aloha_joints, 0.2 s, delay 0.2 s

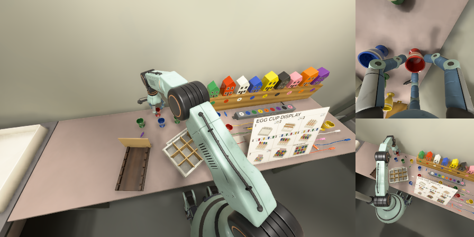R joints -21 54 52 -4 65 35, 604 241 63, 0 0 -100, 98 -22 0, 44, tips 0 -29 146, 27 15 147, -27 16 146. Torso joints 246. Base. Camera 47 197 685, 59 -11 -80, -18 -98 0
[-0.370, 0.951, 0.902, -0.067, 1.140, 0.615, 0.31, 0.000, -0.029, 0.146, 0.027, 0.015, 0.147, -0.027, 0.016, 0.146, 0.246, 0.000, 0.000, 0.000]

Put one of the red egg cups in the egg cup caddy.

[-0.370, 0.943, 0.902, -0.067, 1.148, 0.615, 0.17, 0.000, -0.012, 0.141, 0.008, 0.004, 0.139, -0.008, 0.005, 0.139, 0.246, 0.000, 0.000, 0.000]
